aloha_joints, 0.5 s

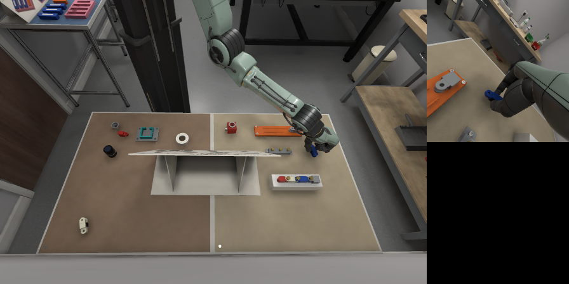R joints 1 23 59 32 -54 -65, 699 90 39, 12 -4 -99, 65 76 5, 4, tips 19 39 148, 21 73 150, 8 52 77, -14 50 69. Torso joints 845. Base. Camera 610 -483 741, -31 40 -86, 77 64 2
[0.011, 0.400, 1.025, 0.557, -0.939, -1.128, 0.04, 0.019, 0.039, 0.148, 0.021, 0.073, 0.150, 0.008, 0.052, 0.077, -0.014, 0.050, 0.069, 0.845, 0.000, 0.000, 0.000]

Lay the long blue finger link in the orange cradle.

[-0.064, 0.218, 1.350, 0.237, -0.900, -0.550, 0.00, 0.021, 0.054, 0.144, 0.023, 0.059, 0.146, 0.008, 0.053, 0.076, -0.014, 0.051, 0.068, 0.845, 0.000, 0.000, 0.000]
